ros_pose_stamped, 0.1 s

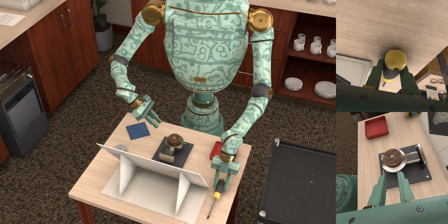R 395 -153 138, 12 69 -71, 98 -18 -1, 23. L 596 167 20, 50 -10 -86, 18 98 -1, 32. Base. Camera 1627 203 1342, -73 -18 -66, -22 97 -2
right_pose: {position: {x: 0.3950, y: -0.1527, z: 0.1383}, orientation: {x: -0.711, y: -0.591, z: -0.288, w: 0.248}}
right_gripper: {position: 0.0231}
left_pose: {position: {x: 0.5960, y: 0.1671, z: 0.0195}, orientation: {x: 0.084, y: 0.961, z: -0.029, w: 0.262}}
left_gripper: {position: 0.0325}
base: {forward: 0.0000, left: 0.0000, turn_left: 0.000}

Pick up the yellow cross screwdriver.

right_pose: {position: {x: 0.3947, y: -0.1527, z: 0.1380}, orientation: {x: -0.711, y: -0.591, z: -0.288, w: 0.248}}
left_pose: {position: {x: 0.5961, y: 0.1674, z: 0.0200}, orientation: {x: 0.084, y: 0.961, z: -0.031, w: 0.262}}
left_gripper: {position: 0.0004}
base: {forward: 0.0000, left: 0.0001, turn_left: 0.000}
